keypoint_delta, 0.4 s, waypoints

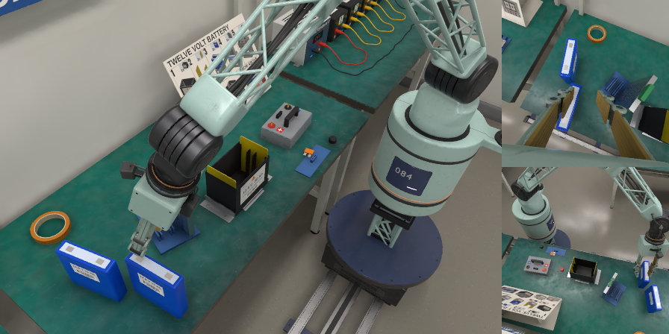R -196 731 493, -33 93 13, 35 0 94, 60. Base. Camera 932, 3 72 69, 100 -3 0

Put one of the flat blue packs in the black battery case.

R509496444494499515516500505
